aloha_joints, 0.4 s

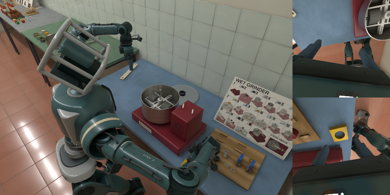R joints 100 68 -123 99 116 -65 88, 403 -316 64, -13 37 -92, -94 -35 0, 76. L joints 142 56 -114 113 123 -99 43, 360 249 353, -1 0 -100, -18 -98 0, 110. Torso joints 327. Base. Camera -25 -708 952, 35 68 -65, 87 -48 -4
[2.478, 0.978, -1.986, 1.974, 2.154, -1.726, 0.757, 1.00, 1.752, 1.184, -2.147, 1.721, 2.018, -1.128, 1.542, 0.69, 0.327, 0.000, 0.000, 0.000]

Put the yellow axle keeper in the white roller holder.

[2.478, 0.977, -1.986, 1.974, 2.155, -1.726, 0.756, 1.00, 1.737, 1.178, -2.148, 1.714, 2.015, -1.112, 1.537, 0.69, 0.327, 0.000, 0.000, 0.000]
